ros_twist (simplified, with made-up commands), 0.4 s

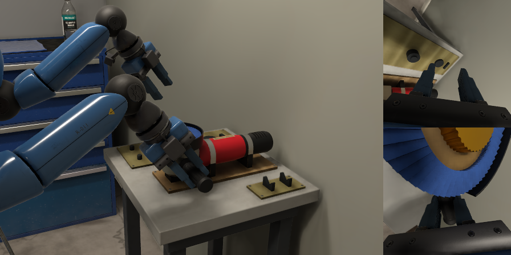R 492 -127 58, 59 -14 -80, 81 -1 59, 28. L 553 204 149, 58 -1 -82, 72 48 50, 46. Base. Camera 157 -781 449, 41 83 -36, 90 -44 2

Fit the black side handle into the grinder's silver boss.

right_twist: {linear: {x: -0.001, y: 0.001, z: 0.002}, angular: {x: 0.01, y: 0.57, z: 0.00}}
right_gripper: {position: 0.000}
left_twist: {linear: {x: 0.000, y: 0.000, z: 0.000}, angular: {x: 0.00, y: 0.00, z: 0.00}}
left_gripper: {position: 0.046}
cmd_vel: {linear: {x: 0.000, y: 0.000}, angular: {z: 0.000}}
